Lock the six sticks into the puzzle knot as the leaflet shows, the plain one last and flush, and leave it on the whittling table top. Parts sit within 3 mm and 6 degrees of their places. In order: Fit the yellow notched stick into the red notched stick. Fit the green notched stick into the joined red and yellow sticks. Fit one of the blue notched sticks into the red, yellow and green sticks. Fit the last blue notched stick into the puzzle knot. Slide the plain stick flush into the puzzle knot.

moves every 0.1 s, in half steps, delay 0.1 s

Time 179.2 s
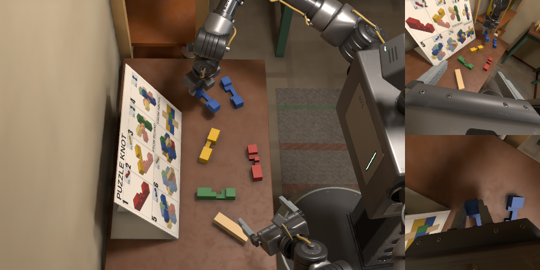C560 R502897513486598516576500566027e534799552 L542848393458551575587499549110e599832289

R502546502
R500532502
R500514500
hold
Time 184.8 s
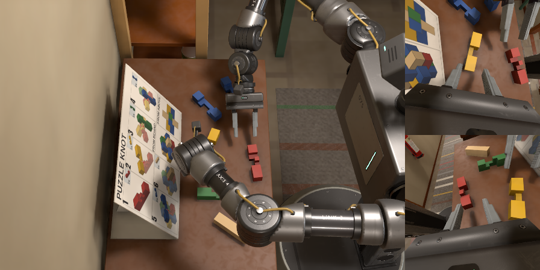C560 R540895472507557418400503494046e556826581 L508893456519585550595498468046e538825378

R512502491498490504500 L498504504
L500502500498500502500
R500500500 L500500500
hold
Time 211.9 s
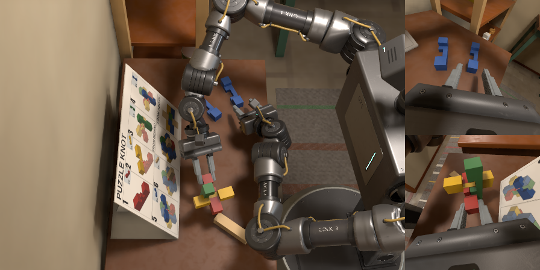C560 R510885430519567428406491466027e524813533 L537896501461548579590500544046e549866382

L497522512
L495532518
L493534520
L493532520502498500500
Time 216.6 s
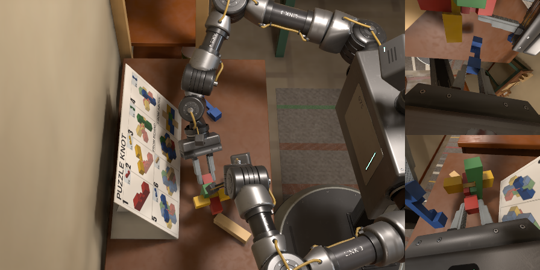C560 R510885430519567428406491466027e524813533 L537870431520584550480454586026e548808339

L453482480481494481500
L451496484489496488500
L457506488
L474508493
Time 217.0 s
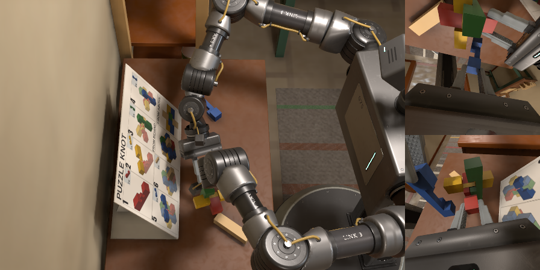C560 R510885430519567428406491466027e524813533 L528866427530587540470469590026e545800349

hold
hold
hold
hold
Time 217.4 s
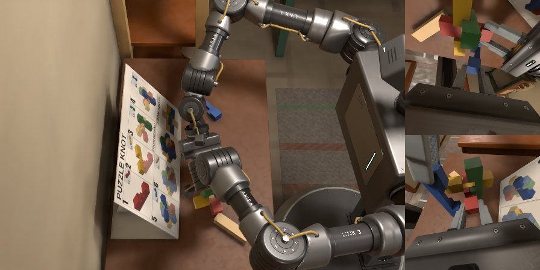C560 R510885430519567428406491466027e524813533 L525867426530587540470469590026e545800350

L500500498
L502502494
L504504492
L504504490
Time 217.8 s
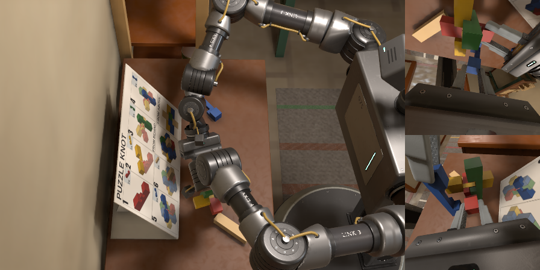C560 R509885430519567428406491466027e524813533 L525868426530587540470469590026e545800350

L504504490
L503504488
L504504490
L502506492
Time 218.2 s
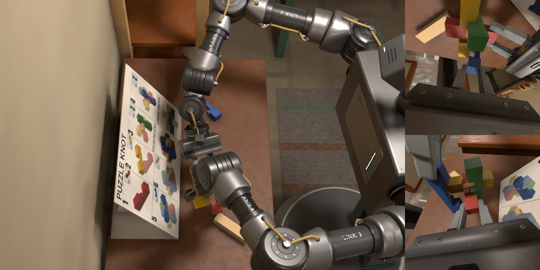C560 R509885430519567428406491466027e524813533 L525869423530587540470469590026e546801348

L500508498
L500508500
L500508500498500500500
L500506500492500498500
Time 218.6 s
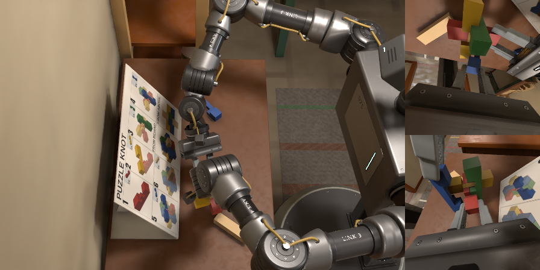C560 R509885430519567428406491466027e524813533 L525870423530587539470469590026e546802347

L498502502486500497500
L498500504482498495500
L498502504480498495500e495470554
L496502500486498495500
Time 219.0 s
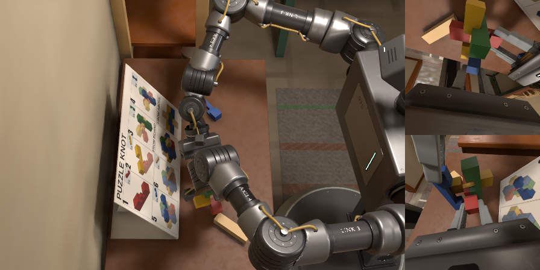C560 R509885430519567428406491466027e524813532 L525871423532589531469479593026e544799353

L494500494492500496500e501478526
L492500490496500498500
L492500490496500500500
L492500492
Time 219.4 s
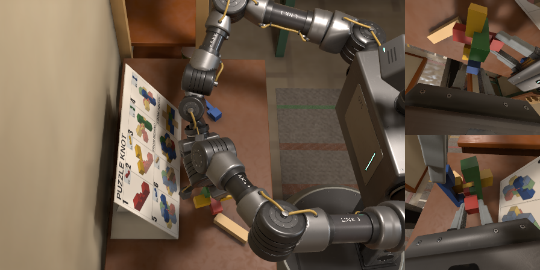C560 R509885429519567428406491466027e524813533 L524871422534590525468486594026e544795360

L490498494
L488498495
L490498494
L490498496
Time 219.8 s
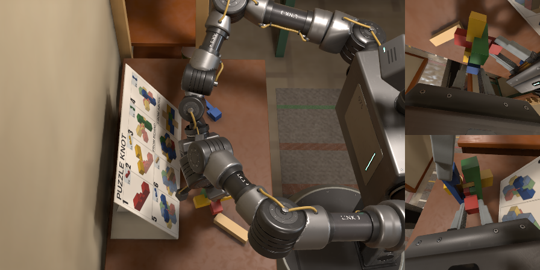C560 R509885430519567428406491466027e524813533 L521871421534591525468486594026e544794361

L490498496
L490498496
L490498496
hold
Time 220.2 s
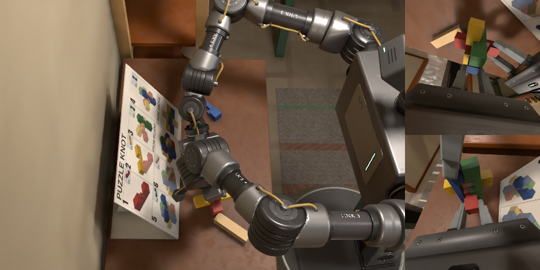C560 R510885430519567428406491466027e524813533 L519871420534591525468486594026e544794362

hold
hold
L500500500500500500514
hold
hold
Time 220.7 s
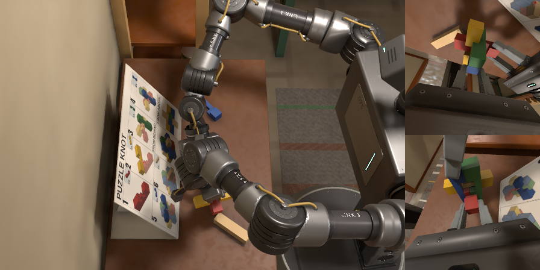C560 R509885430519567428406491466027e524813533 L519871420534591525468486594026e544793363

hold
hold
hold
R500498500500500498500 L498488496500500500505
R500498500500500496500 L494472490
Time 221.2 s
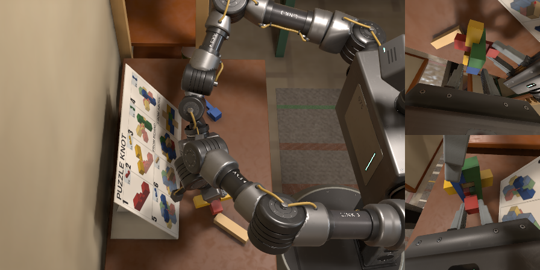C560 R510885430519567428406491466027e524813533 L519871420534591525468486594040e544793363

R500500500502502492500 L491458482e516456503
R502500502502502490500 L497452476e522448495
R502498500502502490500 L513458471502504506500
R502498500502500492500 L531474475505510512500
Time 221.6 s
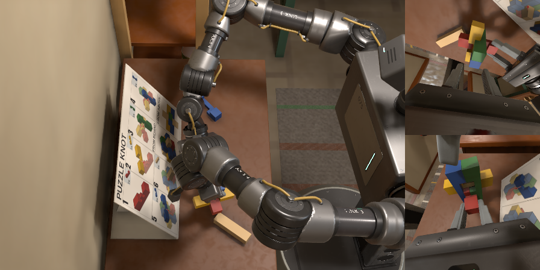C560 R509886430522567429406496467027e523814532 L517863417534591525468487594045e547786363

L544502496507516520500
L549524522511520526500
L548536540511522530500
L546536544511522530500
